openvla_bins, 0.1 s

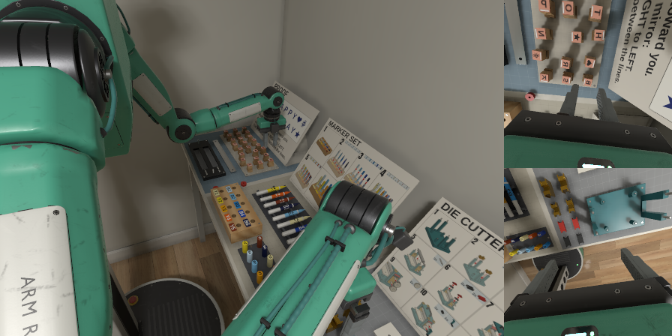R 132 227 493, -1 81 59, 34 56 -76, 110. L 78 -105 1212, -1 80 60, 95 -19 26, 32. Base. Camera 740, 1 -81 -59

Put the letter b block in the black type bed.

128 128 128 128 128 128 255 129 139 134 128 128 128 74 128 128 128
